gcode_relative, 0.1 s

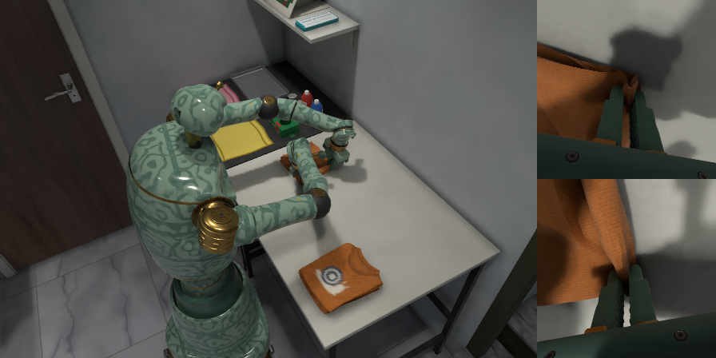R 477 131 820, 14 21 -97, 16 -97 -19, 7. L 610 158 819, -13 18 -98, 16 -97 -19, 8. Base. Camera 47 -950 1990, 18 69 -70, 94 -33 -8

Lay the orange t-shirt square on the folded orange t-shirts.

T1 G91 G1 X0.1 Y1.1 Z4.9 A0.0 B0.0 C0.0 S4.1
T2 G91 G1 X-0.2 Y0.9 Z5.1 A0.0 B0.0 C0.0 S7.2
